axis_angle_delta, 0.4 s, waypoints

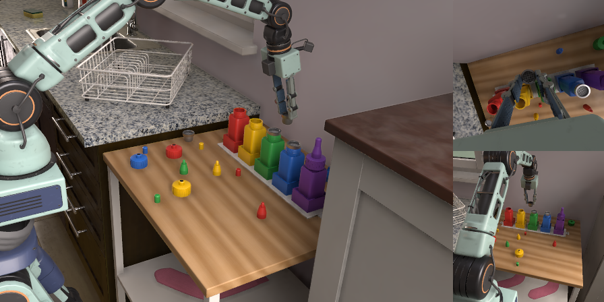R 743 2 174, 26 0 -96, 1 -100 0, 36. Base. Camera -85 -1015 700, 47 75 -46, 86 -51 5

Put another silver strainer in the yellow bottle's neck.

position: -6.4 4.0 2.0; rotation: -0.02 1.00 -0.02 0.5; gripper: 3.0
base: 0.0 0.0 0.0
